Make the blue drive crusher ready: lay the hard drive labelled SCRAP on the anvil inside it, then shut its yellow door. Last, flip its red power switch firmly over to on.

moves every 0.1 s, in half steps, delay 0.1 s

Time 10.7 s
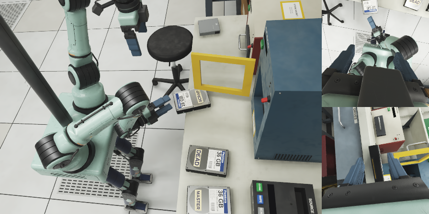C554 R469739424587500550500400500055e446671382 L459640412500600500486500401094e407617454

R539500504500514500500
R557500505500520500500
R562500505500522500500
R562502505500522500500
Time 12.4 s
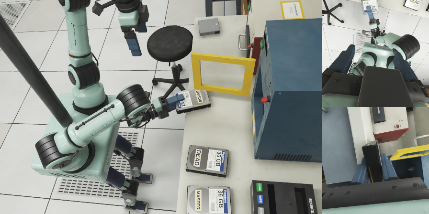C554 R485739426595501532501400500030e447672380 L459641413500600500486500401094e407617454

R508450433501514498500e496454466
R518462395499524497500e503464451
R537462378500528496500e502464439
R557450388500530496500e495454433
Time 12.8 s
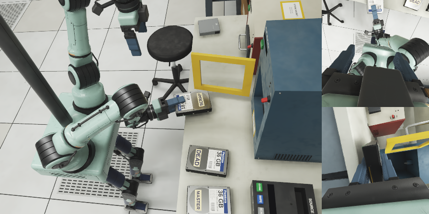C554 R487731413598502522502400500030e446663372 L459640412500600500486500401094e407617454

R577436406500526496500
R590428427499522497500
R602426443499516497500
R608432449499512497500
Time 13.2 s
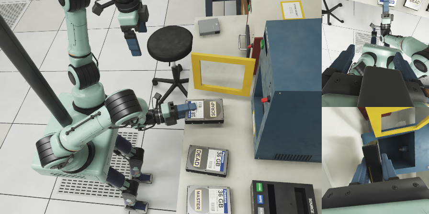C554 R501721399600501509501400500030e443653361 L458640413500600500486500401094e407617454

R614438450
R594452457
R560470472499502497500
hold
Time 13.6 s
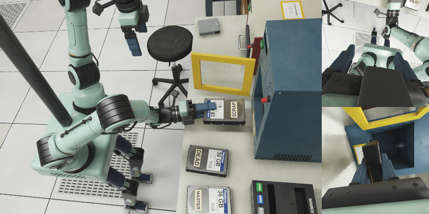C554 R517713391600501506501400500030e441648353 L459641412500600500486500401094e407617454

hold
hold
R499496502500500496500
hold
hold
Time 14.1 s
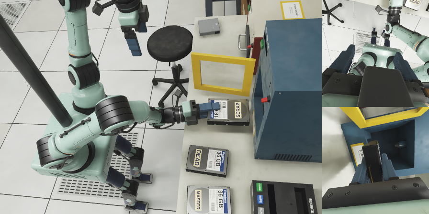C554 R518712391600501505501400500030e441648353 L459641412500600500486500401094e407617454

hold
R532498496498500496500
R565500491
R594500485
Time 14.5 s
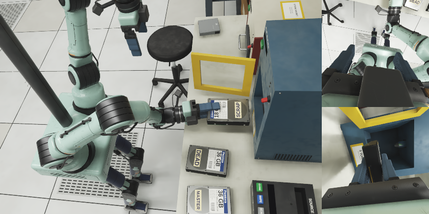C554 R519712391600501505501400500030e441649353 L459641412500600500486500401094e407617454

R599502483
R599504483
R597508484
R584512486499502497500
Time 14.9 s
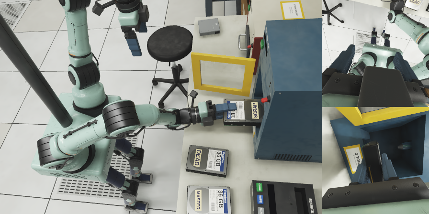C554 R537713388600500505500400500030e446656352 L459641412500600500486500401094e407617454

R569516489
R541520493
R519524495500500500524
R504518500
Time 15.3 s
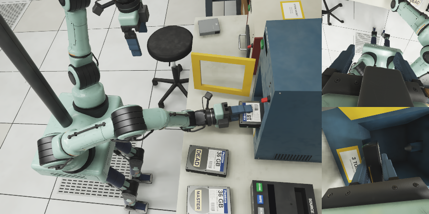C554 R547717387600500505500400500030e449662353 L459641412500600500486500401094e407617454

hold
R499508502
hold
hold
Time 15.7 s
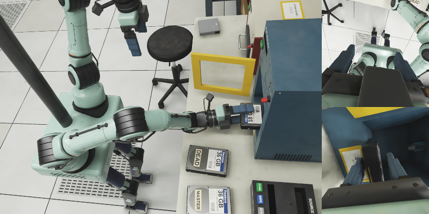C554 R547718387600500505500400500054e449663353 L458641412500600500486500401094e407617454

hold
R472500505e494484506
R444498509e487472506
R419494513
R417496512
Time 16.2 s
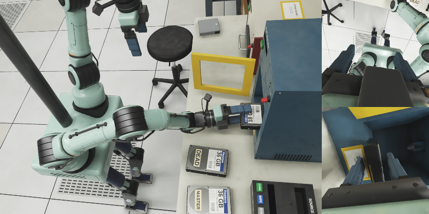C554 R544718387600500505500400500054e448661354 L459641412500600500486500401094e407617454

R439496509
hold
R490498501
R497500501500500500460
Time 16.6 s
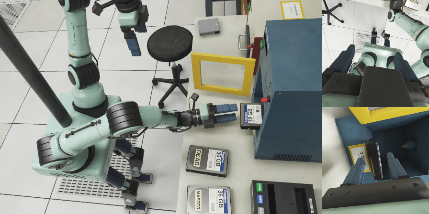C554 R533717389600500505500400500054e446656354 L458641412500600500486500401094e407617454

R500500500500500500460
R500500500500500500460
R500500500500500500486
hold
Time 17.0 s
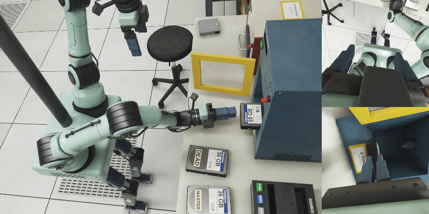C554 R533717389600500505500400500000e446656354 L458641412500600500486500401094e407617454

hold
R503498499
R517492498
R533486494
R551488492
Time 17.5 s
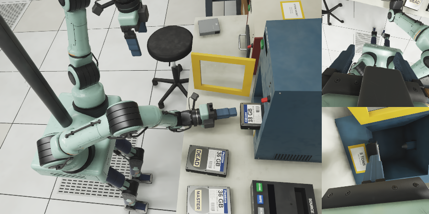C554 R535716389600500505500400500000e446656353 L458641412500600500486500401094e407617454

R558492492
R563498490
R566498489
R566500489
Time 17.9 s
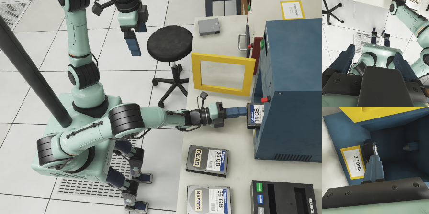C554 R544715387600500505500400500000e447659353 L458640413500600500486500401094e407617454

R566500489
R566502489
R563502490
R545502494
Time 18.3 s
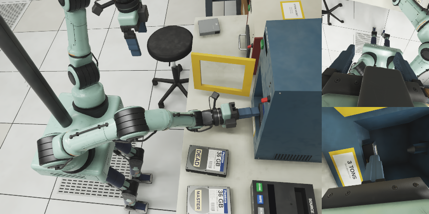C554 R555716386600500505500400500000e450665354 L458640412500600500486500401094e407617454

hold
hold
hold
hold
R462492506
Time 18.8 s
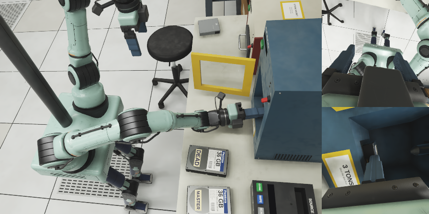C554 R558716385600500505500400500000e450667354 L458641412500600500486500401094e407617454

R421484513
R389464524497504505500e461410501
R379450530496508511500e447398511
R378442536493512517500
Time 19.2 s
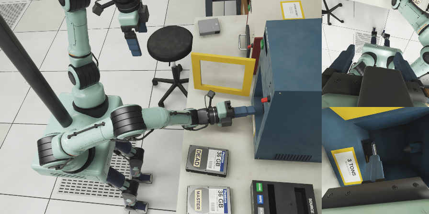C554 R544711388600503503503400501000e445655354 L458640412500600500486500401094e407617454

R377444538493516517500
R375446542491516516500
R373448545492518514500
R375450550491518511500
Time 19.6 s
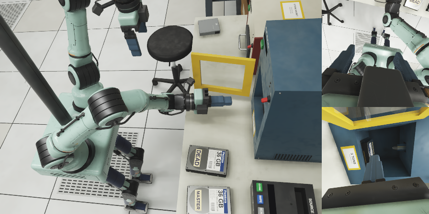C554 R524702395599512495512401505000e435640357 L458641412500600500486500401094e407617454

R378454557492518509500
R382454566493518508500
R387456574494520506500
R396454586496522502500
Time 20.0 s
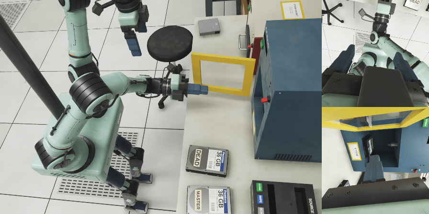C554 R504695405598516485517402507000e426633365 L458641412500600500486500401094e407617454

R408454597496522500500
R429452609496524495500
R451452615495526493500
R483452610498528487500
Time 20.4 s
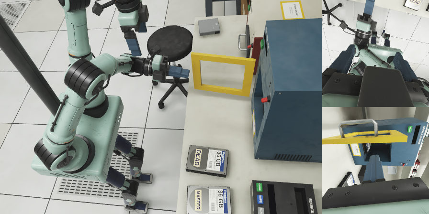C554 R491687422595514471516402507000e422634380 L458641412500600500486500401094e407617454

R515454598498528483500
R547460571498526478500
R568466546499522474500
R576472516499518474500
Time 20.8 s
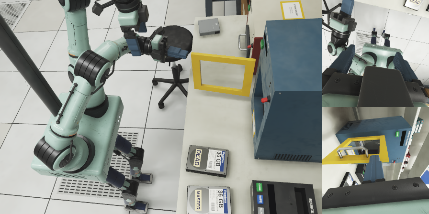C554 R495681435591505458509401506000e422642393 L458641413500600500486500401094e407617454

R572478495499514477500
R546486476500508484500
R517494462500504491500
R496496447499500493500
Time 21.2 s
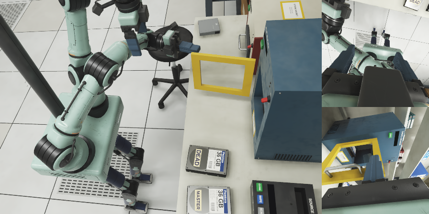C554 R505677434587495451498400506000e425652400 L459641413500600500486500401094e407617454

R484498436
R478500421499498495500
R480500406499496495500
R485500393497496494500
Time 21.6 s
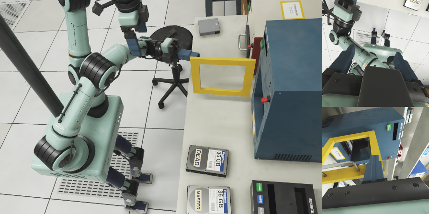C554 R502677421587491452494400507000e425644391 L459641413500600500486500401094e407617454

R495498384498494492500
R507500379499494495500
R517500381500494496500
R530502383501494498500
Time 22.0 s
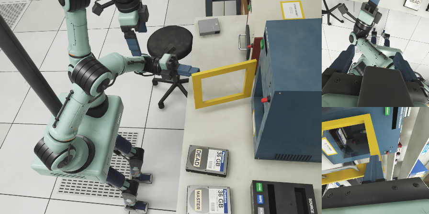C554 R502677402589487456490401508000e425636377 L458641412500600500486500401094e407617454

R539500387502492501500
R551500394502492501500
R559500400503492502500
R564502412502492504500
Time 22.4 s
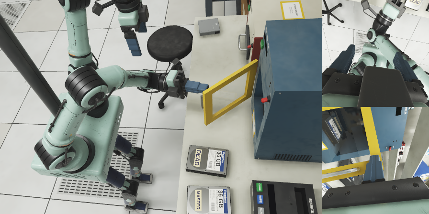C554 R510677384591488459490401506000e425632364 L458641412500600500486500401094e407617454

R567500423502490504500
R567500435501490505500
R567498444501492505500
R565500454503492506500
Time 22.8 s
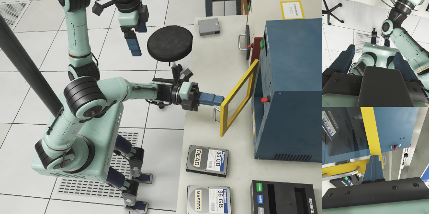C554 R521677372593491464492400504000e426632356 L458641412500600500486500401094e407617454

R561500461503492506500
R559500469503492506500
R556500474503492506500
R554500478503494506500
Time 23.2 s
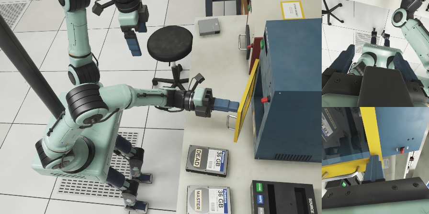C554 R531677366595495468495400502000e428633352 L458641412500600500486500401094e407617454

R552500481503494506500
R550500485501494505500
R548500488501494505500
R543500490
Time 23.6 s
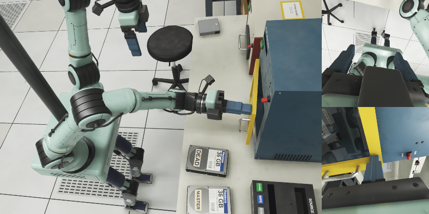C554 R540677364596499471499400501000e430635350 L458641412500600500486500401094e407617454

R536500493501496503500
hold
R515500497
hold
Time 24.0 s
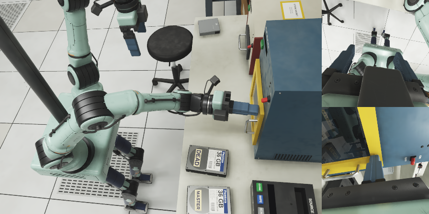C554 R542677363596500473500400500000e431637350 L458640412500600500486500401094e407617454

hold
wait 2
R499494497
R485484494501498498500
R483462481499494497500
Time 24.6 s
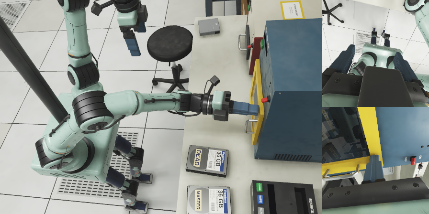C554 R542677363596500473500400501000e430636349 L458640412500600500486500401094e407617454

R487444470500490496500
R498432467500490496500
R510432471499492497500
R514440483
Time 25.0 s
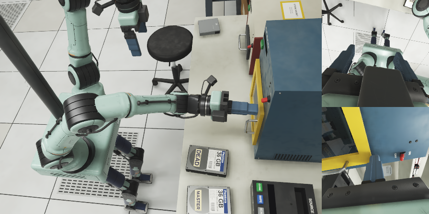C554 R541668359597498478498400500000e425631344 L458641412500600500486500401094e407617454

R514450492
R506458497
R503462499
R500466500
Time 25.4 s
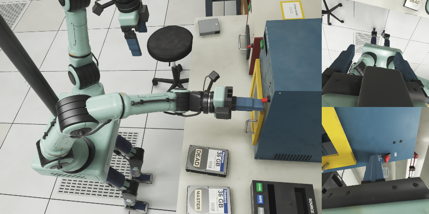C554 R543660357598498479498400501000e423630343 L458641412500600500486500401094e407617454

R500468500
R502468501
hold
hold
